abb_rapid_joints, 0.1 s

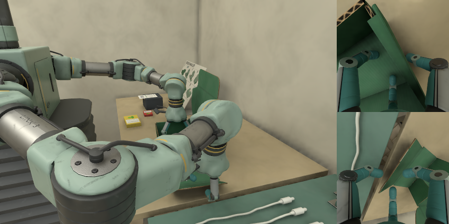R joints 70 56 -72 95 -116 95 104, 510 -290 47, 4 31 -95, 12 94 31, 47, tips 0 -31 133, 27 16 132, -27 16 132. L joints 82 18 -93 81 -128 102 115, 545 68 15, 0 2 -100, 12 99 2, 68, tips 0 40 143, 40 -18 144, -35 -20 143. Torso joints 314. Base. Camera 287 -734 441, 26 90 -34, 96 -28 -3
T_ROB_R: MoveAbsJ [70.1,56.2,-72.2,94.6,-116.3,94.9,104.4], vmax, fine, tool0;
T_ROB_R: g_MoveTo 46.9;
T_ROB_R: Set_thumb [0.0,-31.4,132.6];
T_ROB_R: Set_index [27.3,15.6,132.3];
T_ROB_R: Set_middle [-27.2,15.7,132.3];
T_ROB_L: MoveAbsJ [82.2,17.7,-93.1,80.7,-128.5,101.8,115.4], vmax, fine, tool0;
T_ROB_L: g_MoveTo 67.5;
T_ROB_L: Set_thumb [0.0,40.2,143.1];
T_ROB_L: Set_index [40.0,-18.5,143.7];
T_ROB_L: Set_middle [-35.5,-20.5,143.2];
Set_torso [314.1];
Set_base [0.0,0.0,0.0];

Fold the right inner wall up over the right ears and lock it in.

T_ROB_R: MoveAbsJ [70.1,56.0,-72.2,94.3,-116.3,94.9,104.2], vmax, fine, tool0;
T_ROB_R: g_MoveTo 47.4;
T_ROB_R: Set_thumb [0.0,-32.2,133.1];
T_ROB_R: Set_index [27.6,15.7,132.7];
T_ROB_R: Set_middle [-27.4,15.8,132.6];
T_ROB_L: MoveAbsJ [81.6,17.2,-94.0,80.5,-129.6,101.3,116.2], vmax, fine, tool0;
T_ROB_L: g_MoveTo 68.5;
T_ROB_L: Set_thumb [0.0,37.5,142.7];
T_ROB_L: Set_index [37.9,-20.5,145.8];
T_ROB_L: Set_middle [-40.2,-22.5,145.1];
Set_base [0.1,0.0,0.0];
